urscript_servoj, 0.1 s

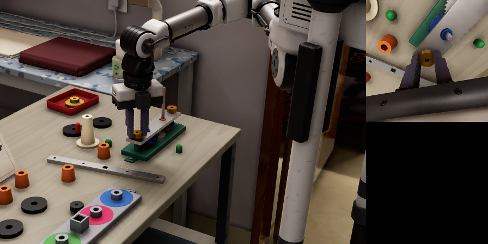R joints 43 97 -96 130 -89 81 108, 584 137 67, 1 0 -100, -35 -94 0, 23. Torso joints 624. Base. Camera -397 1015 716, 62 -66 -43, -71 -70 4
servoj([0.7447, 1.6973, -1.6705, 2.2684, -1.5451, 1.4117, 1.8773])
rq_move(202)
set_torso([0.624])
set_base([0.000, 0.000, 0.0000])

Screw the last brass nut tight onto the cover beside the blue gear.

servoj([0.7482, 1.6951, -1.6647, 2.2667, -1.5383, 1.4140, 2.3821])
rq_move(255)
set_torso([0.622])
